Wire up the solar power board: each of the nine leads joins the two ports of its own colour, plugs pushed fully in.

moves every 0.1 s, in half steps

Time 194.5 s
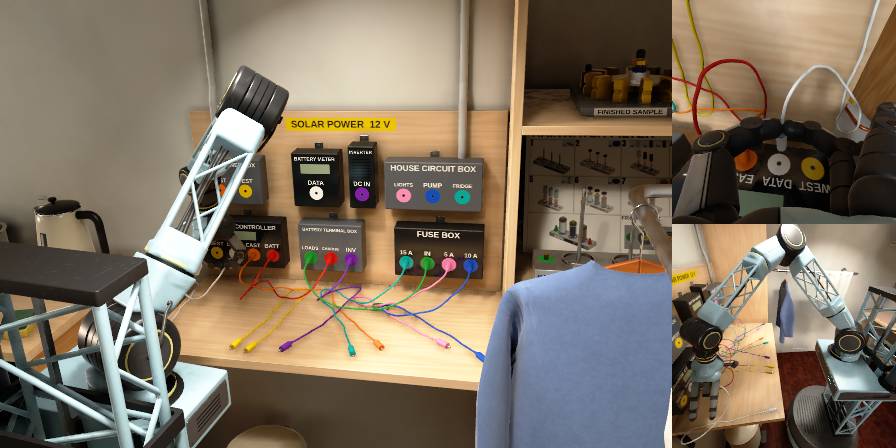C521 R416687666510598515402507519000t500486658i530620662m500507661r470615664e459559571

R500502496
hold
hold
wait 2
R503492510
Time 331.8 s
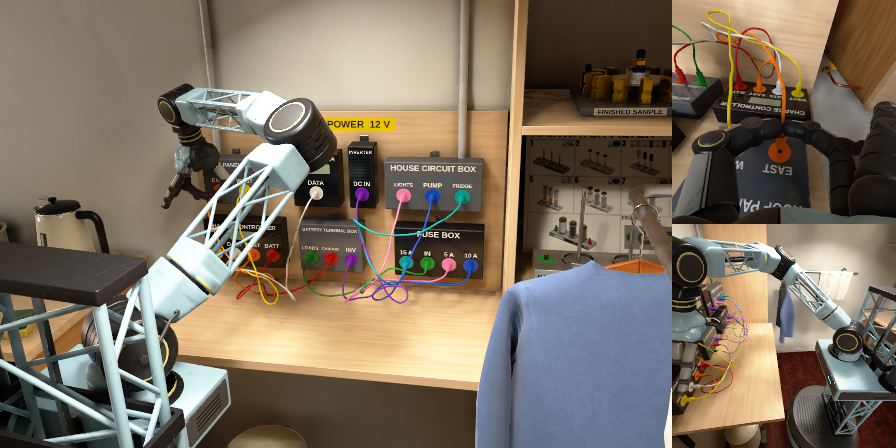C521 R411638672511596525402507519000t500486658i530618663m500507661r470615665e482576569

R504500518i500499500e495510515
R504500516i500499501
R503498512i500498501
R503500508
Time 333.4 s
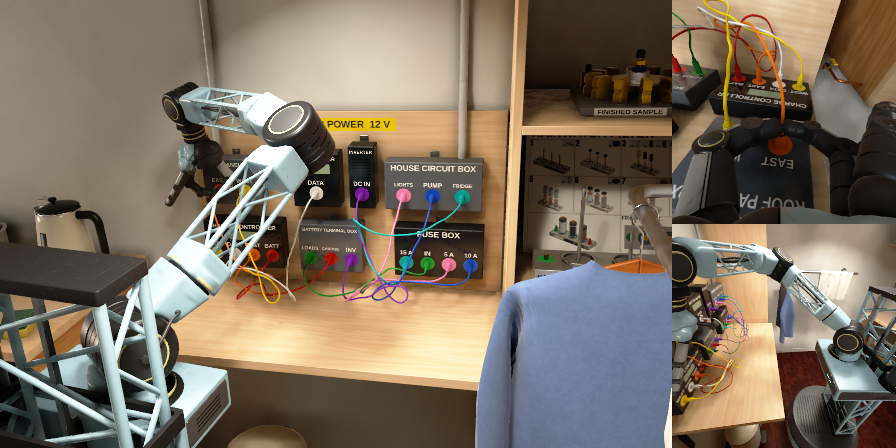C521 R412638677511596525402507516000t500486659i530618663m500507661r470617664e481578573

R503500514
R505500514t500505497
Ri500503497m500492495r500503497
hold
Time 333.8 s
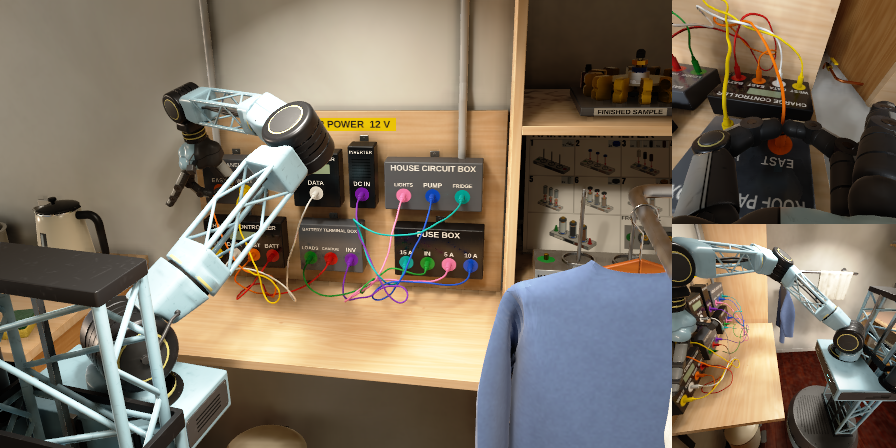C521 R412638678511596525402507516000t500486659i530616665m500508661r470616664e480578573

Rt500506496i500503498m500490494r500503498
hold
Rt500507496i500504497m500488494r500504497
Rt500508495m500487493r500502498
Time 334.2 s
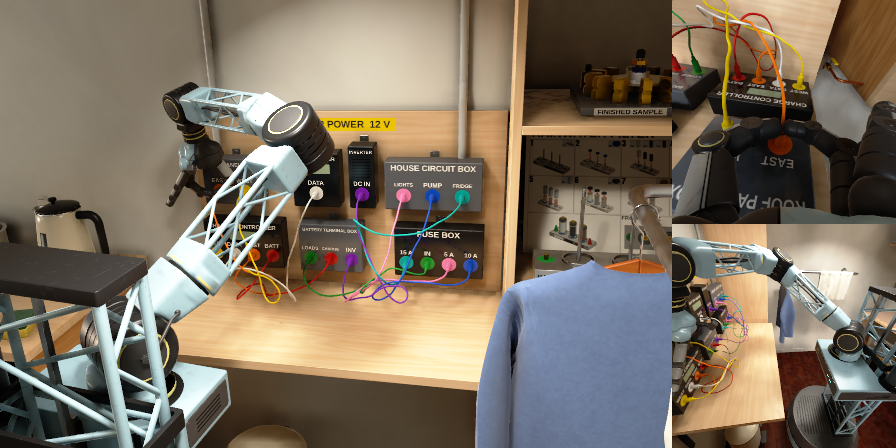C521 R412638678511596525402507516000t500486659i530617664m500508661r470617663e480578573

R503500508t500506496i500502498m500489494r500502498
R503500506t500501497i500504497m500498496r500504497
R502500502t500495499i500505496m500508498r500506494
R500498500t500493500i500505496m500511499r500506495
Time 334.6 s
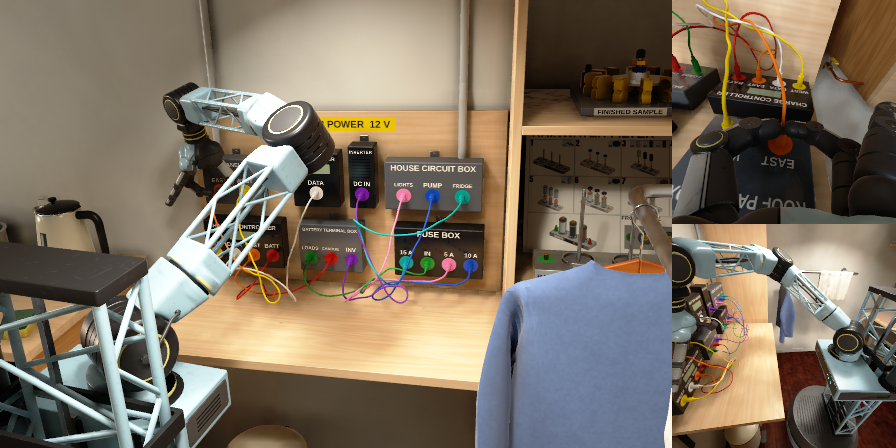C521 R413639678511596525402507516004t500484658i530620661m500511659r470621660e480578573

R497494494t500492500i500505496m500511500e502502500
R495486488t500495500i500504496m500507501e502498496
R494478481t500498500i500503497m500502501e501492490
R493472473i500503497
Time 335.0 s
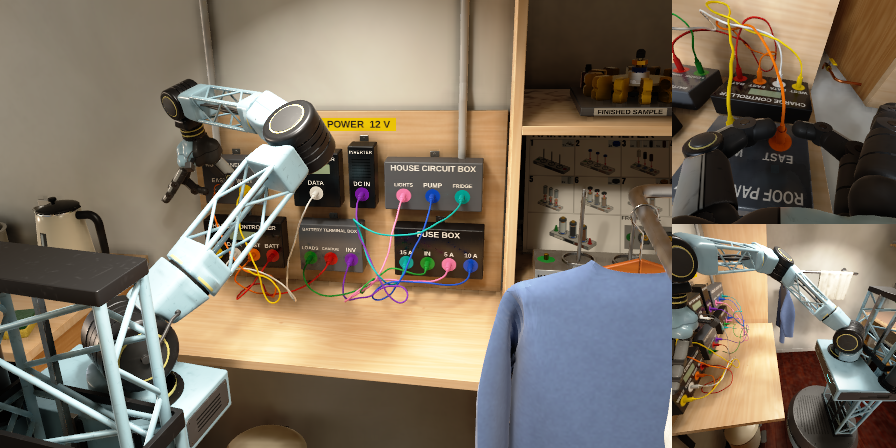C521 R412635675511596525402507516018t500478658i530622660m500520660r470625657e481577572

R487466455498500500500i500504496
R483462435496500502500e508472463
R481466413492500505500t500497500m500503500e516478456
R479478398489500507500t500494500m500507500e525486453
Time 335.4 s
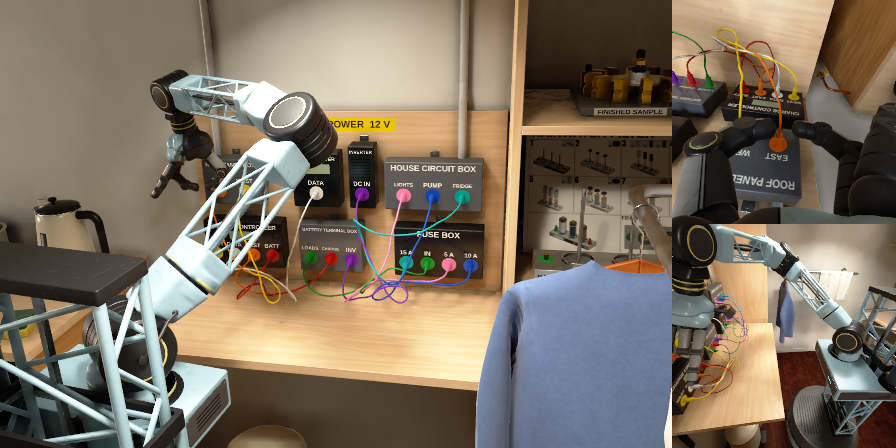C521 R408629661509597523401505516020t500477658i530622660m500521660r470625657e482572565

R479492396487500509500t500490500m500510500e528494455
R480496406487500509500t500491500m500509500e524496463
R484498425487502507500e519500472
R489498449491502507500
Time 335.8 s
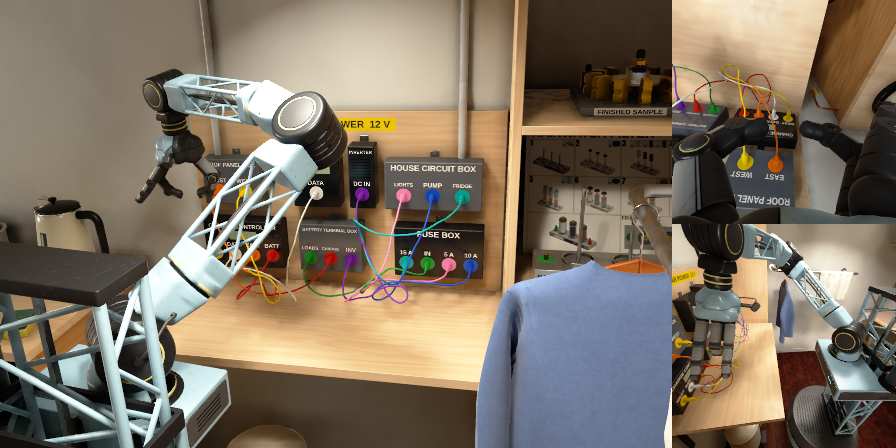C521 R404628644504599516401501516038t500468658i530622660m500530660r470625657e487571556

R493500471492500505500
R501500488
hold
hold
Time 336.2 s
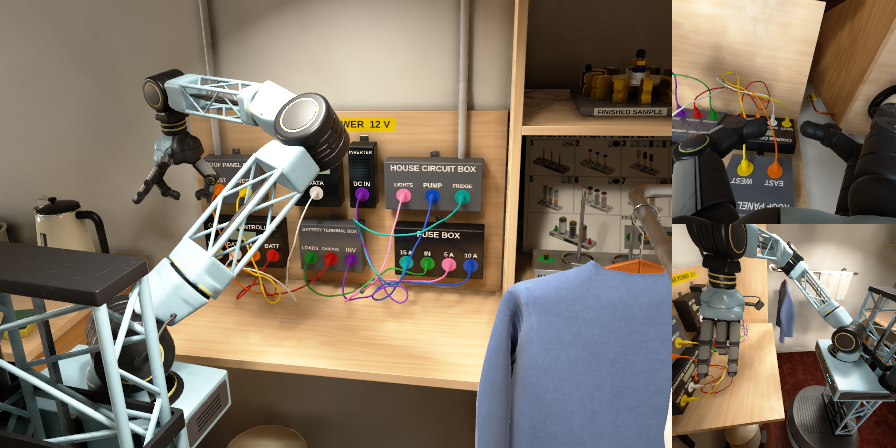C521 R404628641502599514401500516040t500467658i530622660m500531660r470625657e488571555

hold
hold
R498500500
hold
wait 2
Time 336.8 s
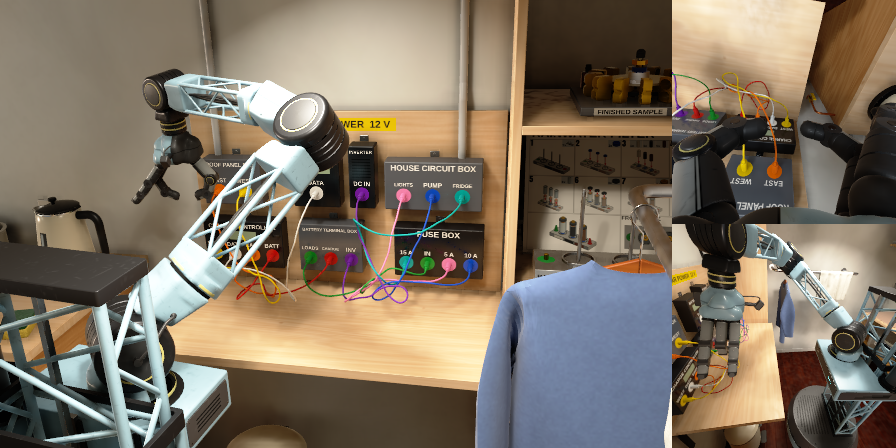C521 R403628641502599513401500516040t500467658i530622660m500531660r470625657e488571555

hold
hold
hold
hold
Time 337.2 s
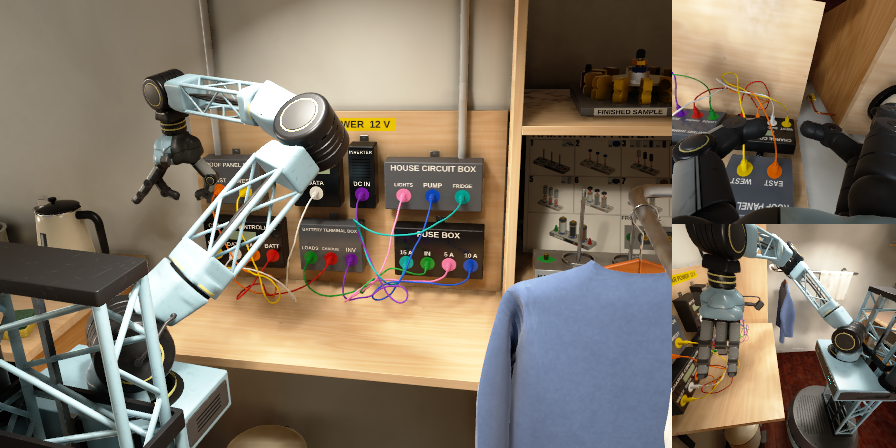C521 R404628641502599513401500516040t500467658i530622660m500531660r470625657e488571555

hold
hold
hold
hold
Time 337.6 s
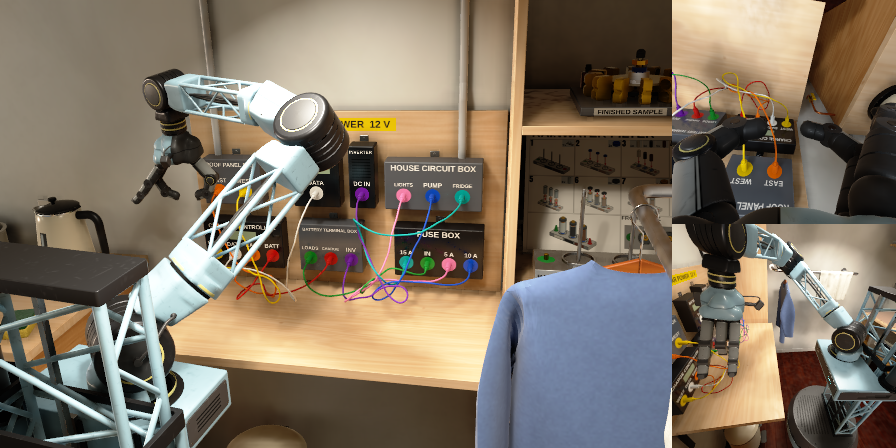C521 R404628641502599513401500516040t500467658i530622660m500531660r470625657e488571555

done
